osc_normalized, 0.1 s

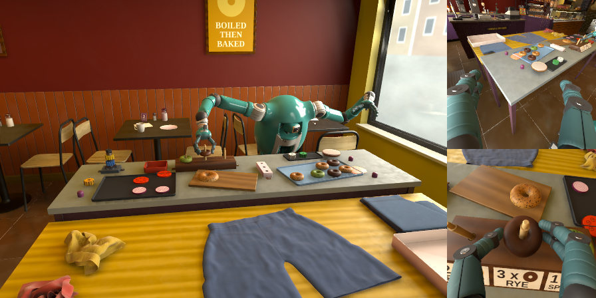R 542 -662 956, 75 0 -66, 8 -99 10, 58, tips 0 -37 146, 12 36 147, -12 40 147. L 341 435 1089, 72 -61 -32, -64 -77 1, 126, tips 0 75 145, 12 -74 147, -12 -74 147. Base. Camera 2092 -844 1514, -93 17 -33, 18 98 0

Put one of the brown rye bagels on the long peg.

[-0.001, -0.003, -0.045, 0.000, 0.000, -0.007, 0.12, 0.000, 0.000, 0.000, 0.000, 0.000, 0.000, 0.000, 0.000, 0.000, 0.000, 0.000, 0.000, 0.000, 0.000, 0.000, -1.00, 0.000, 0.000, 0.000, 0.000, 0.000, 0.000, 0.000, 0.000, 0.000, 0.000, 0.000, 0.000]
